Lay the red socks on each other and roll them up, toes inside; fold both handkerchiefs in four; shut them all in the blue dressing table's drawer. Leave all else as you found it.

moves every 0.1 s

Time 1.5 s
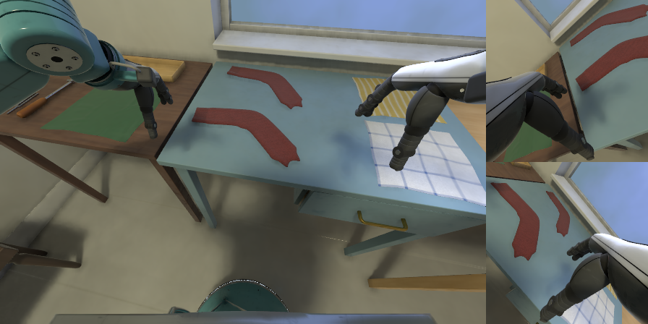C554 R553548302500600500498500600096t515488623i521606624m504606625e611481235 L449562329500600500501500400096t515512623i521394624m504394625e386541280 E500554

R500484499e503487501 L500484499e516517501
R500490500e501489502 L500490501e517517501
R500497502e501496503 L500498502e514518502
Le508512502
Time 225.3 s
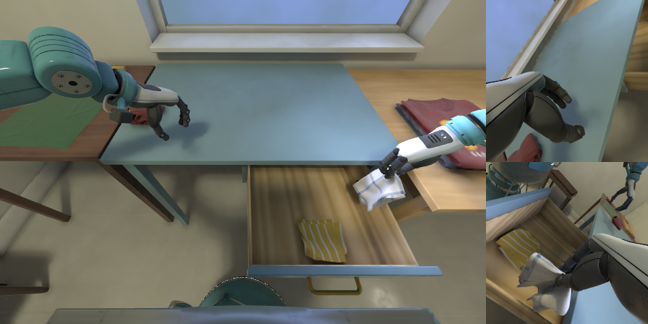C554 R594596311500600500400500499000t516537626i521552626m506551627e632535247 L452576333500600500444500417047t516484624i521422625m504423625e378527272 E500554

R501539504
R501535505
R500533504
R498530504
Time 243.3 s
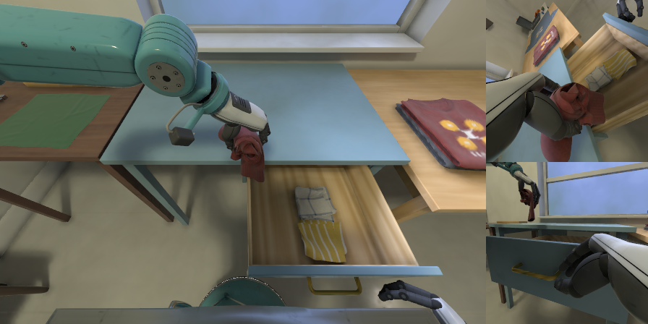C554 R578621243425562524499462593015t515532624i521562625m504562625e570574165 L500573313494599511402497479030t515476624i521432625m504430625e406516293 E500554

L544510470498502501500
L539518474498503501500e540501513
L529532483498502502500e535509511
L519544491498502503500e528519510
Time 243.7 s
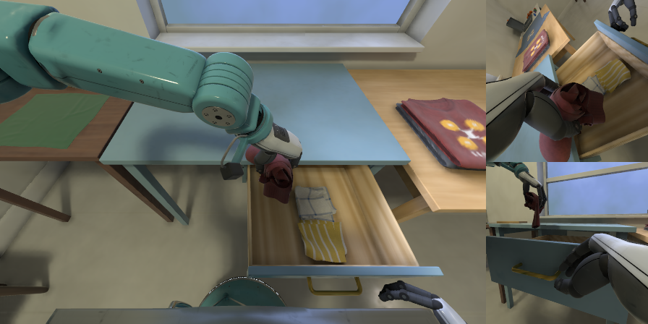C554 R578621242425562524499462593015t515532624i521562625m504562625e570574165 L515583304492599508402493482030t515476624i521432625m504430625e423516299 E500554

L513550495499502503500e524526509
L511551496499502503500e522527507
L509549497499501503500
L506546498499501502500
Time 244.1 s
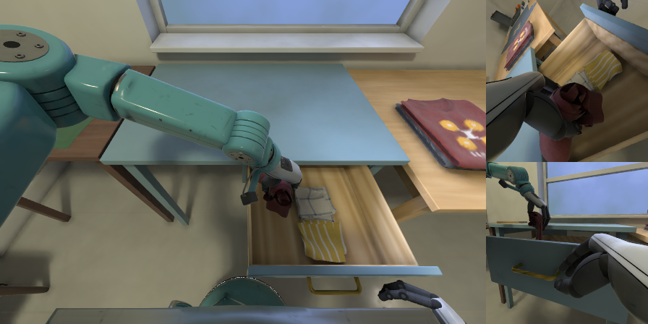C554 R578621243425562524499462593015t515532624i521562625m504562625e570574165 L519604303487599507402488484030t515476624i521432625m504430625e432528302 E500554

L503543500
L502540502
L506535503501500499500
L510530504501500498500
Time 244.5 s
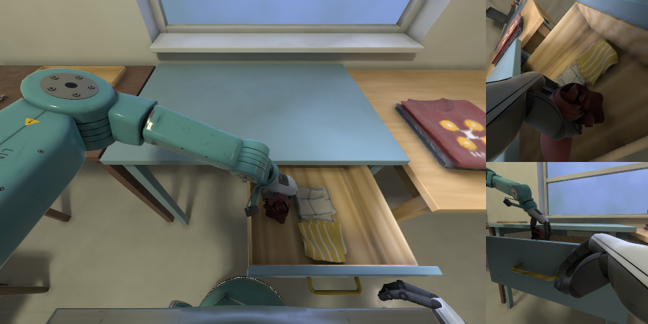C554 R578621243425562524499462593015t515532624i521562625m504562625e570574165 L521620304487599507402488485030t515476624i521432625m504430625e436540302 E500554

L515525506501500496500e512519499
L517522507501500495500e512518498
L517520507501500496500
L515520506501500496500
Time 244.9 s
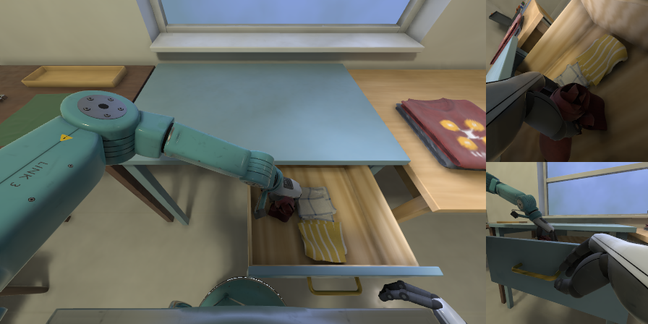C554 R578621242425562524499462593015t515532624i521562625m504562625e570574165 L528629306493599508401494485030t515476624i521432625m504430625e441548301 E500554

L514520506501500496500
L513520506501500496500
L512520505e508521493
L510519504500500498500e506525492
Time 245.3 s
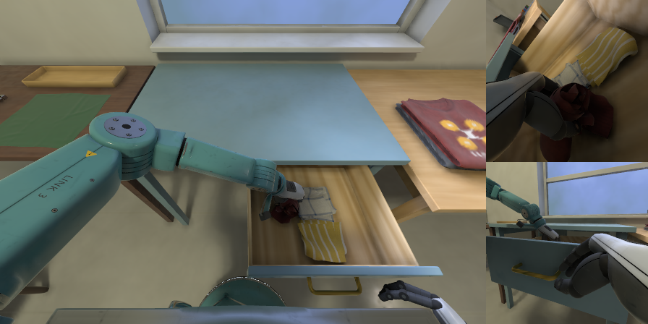C554 R578621242425562524499462593015t515532624i521562625m504562625e570574165 L533637308497600508401498485030t515476624i521432625m504430625e445556299 E500554

L508517504e504525491
L507515503501500499500e503522491
L504509502501500499500e501514494
hold
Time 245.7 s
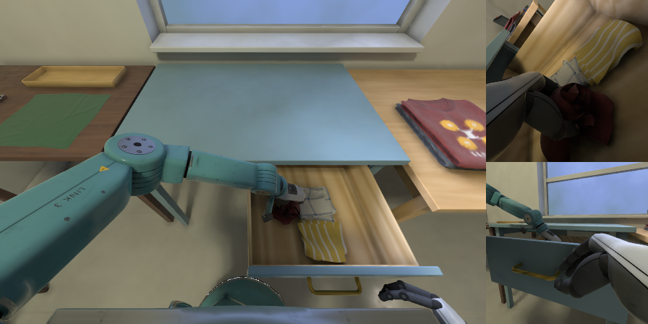C554 R578621242425562524499462593015t515532624i521562625m504562625e570574165 L536642309498600509401500485030t515476624i521432625m504430625e447564296 E500554

hold
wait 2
L500500499
L499497497
L498494495
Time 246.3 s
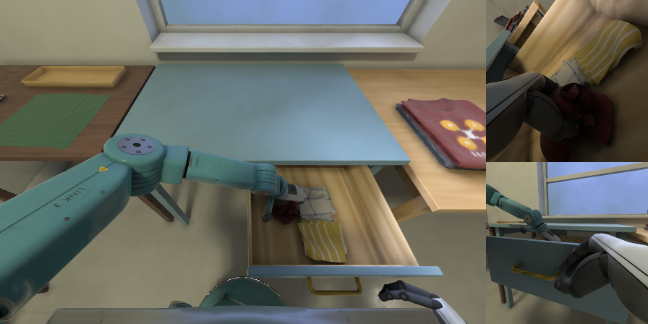C554 R578621242425562524499462593015t515532624i521562625m504562625e570574165 L536642309499600509401500485030t515476624i521432625m504430625e446565296 E500554

L498493493
L498495491
L498498489
L498501488
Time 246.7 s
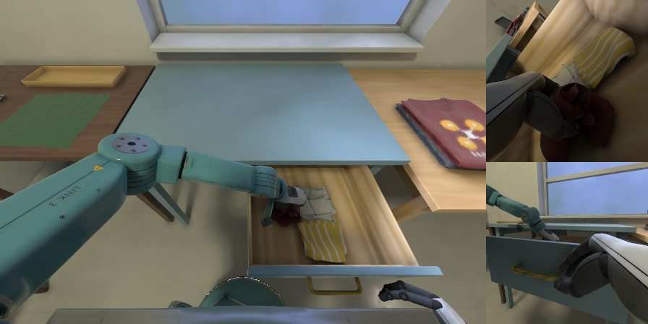C554 R578621242425562524499462593015t515532624i521562625m504562625e570574165 L535640305499600509401500485030t515476624i521432625m504430625e444565296 E500554

L498504489
L499505490
L499507493501500500500
L499508494
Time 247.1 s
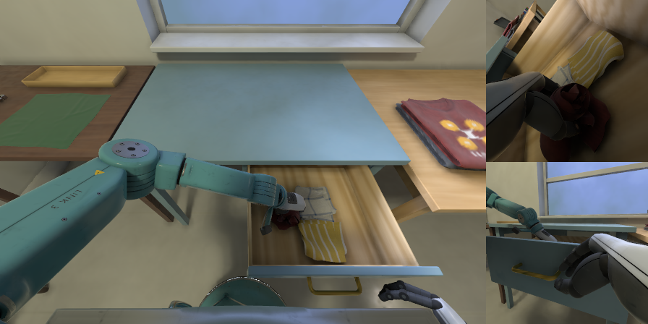C554 R578621242425562524499462593015t515532624i521562625m504562625e570574165 L534642302499600509401500485030t515476624i521432625m504430625e443568295 E500554

L499506496501500500500
L500502499
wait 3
Lt500500501
Lt500504501i500495501m500496501
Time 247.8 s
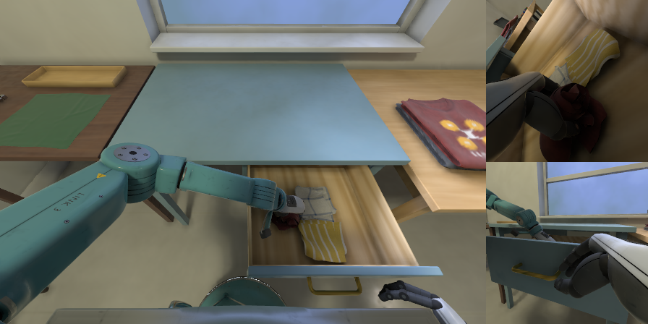C554 R578621242425562524499462593015t515532624i521562625m504562625e570574165 L534643301499599510401500485030t515476624i521432625m504430625e443569294 E500554

L499500500t499516502i500483502m500484502
Lt500526500i500475501m500476501
Lt500525499i500476499m500480500
Li500484499m500485499
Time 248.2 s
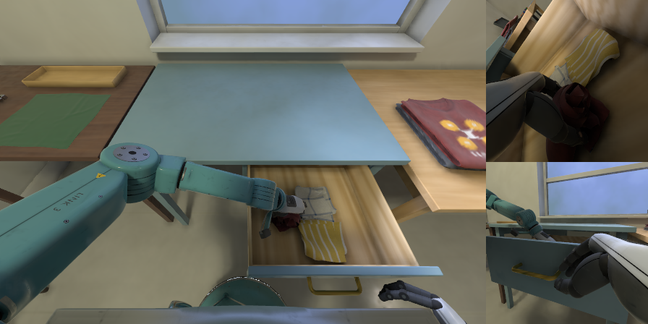C554 R578621242425562524499462593015t515532624i521562625m504562625e570574165 L534643301499599510401500485075t515498625i521408626m504409626e443569294 E500554

Lm500492499
hold
Lt500501500
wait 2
L499499500
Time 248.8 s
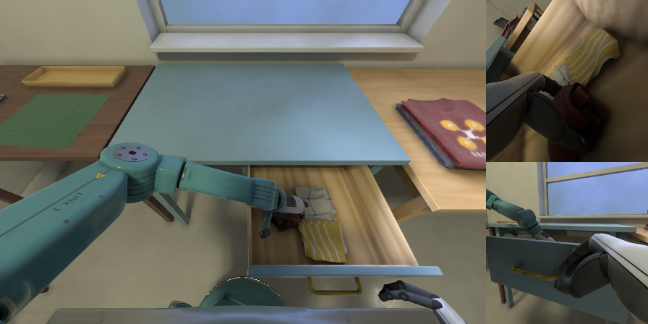C554 R578621242425562524499462593015t515532624i521562625m504562625e570574165 L534643301499599510401500485090t515506624i521400626m504401625e443569294 E500554

hold
L499499500
hold
L499500500
L499500500
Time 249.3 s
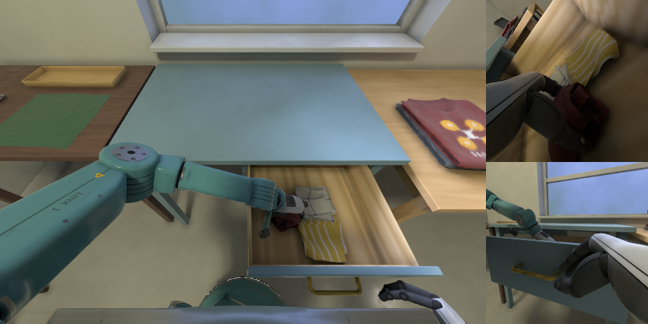C554 R578621242425562524499462593015t515532624i521562625m504562625e570574165 L533643301499599510401500485090t515506624i521400626m504401625e442569294 E500554

L499499500
L499499500
hold
L499500500
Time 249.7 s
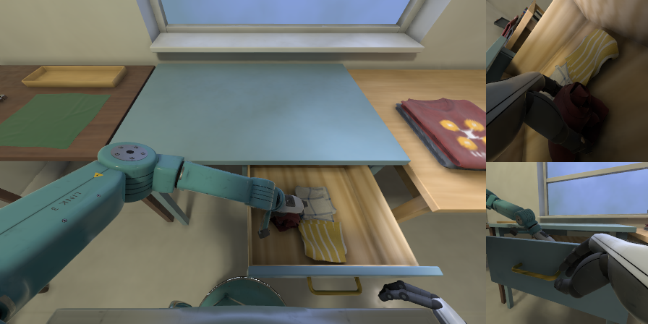C554 R578621242425562524499462593015t515532624i521562625m504562625e570574165 L533643301499599510401500484090t515506624i521400626m504401625e442569294 E500554

hold
L499499500
L499495500
L500490500
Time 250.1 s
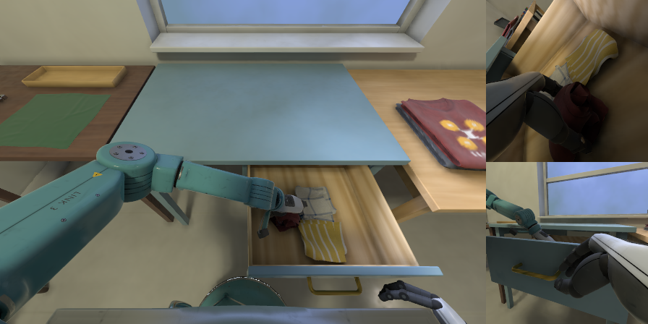C554 R578621242425562524499462593015t515532624i521562625m504562625e570574165 L533642301499599510401500485090t515506624i521400626m504401625e441568295 E500554

L500485500e500488506
L500481500e499485507
L500477500e498485506
L500473500
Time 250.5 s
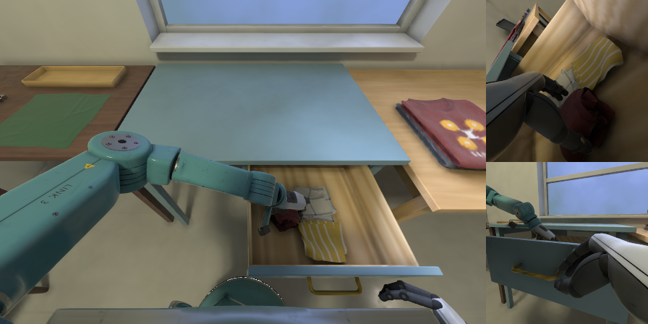C554 R578621242425562524499462593015t515532624i521562625m504562625e570574165 L533634301499599510401500485090t515506624i521400626m504401625e441563297 E500554

L499469500
L498467501499499500500
L497464502498497500500
L495461503497495500500
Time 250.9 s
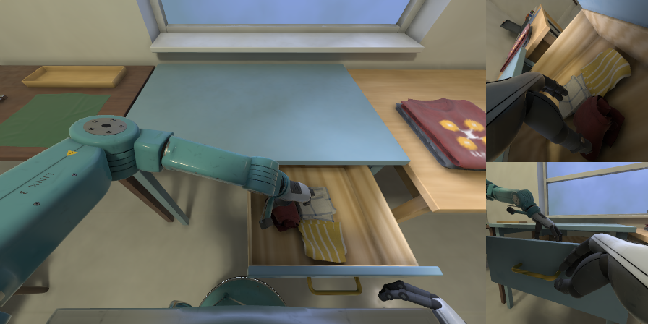C554 R578621243425562524499462593015t515532624i521562625m504562625e570574165 L532621301499600509402500483090t515506624i521400626m504401625e438556300 E500554

L493458503497493500500
L492456504496492499500e489474506
L490454505496491499500e488471505
L487452506496490499500
